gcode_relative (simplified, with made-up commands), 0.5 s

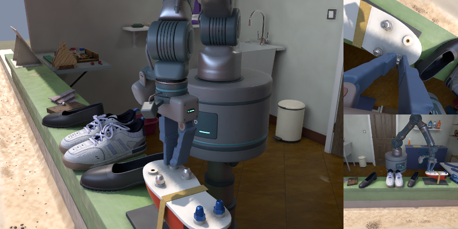R 544 191 143, -1 -1 -100, -26 -97 1, 12. Base. Camera 1060 598 470, -74 -59 -33, -62 79 -1

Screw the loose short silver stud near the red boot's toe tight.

G91 G1 X-4.5 Y5.4 Z0.0 A-0.5 B-0.4 C-58.6 S9.1
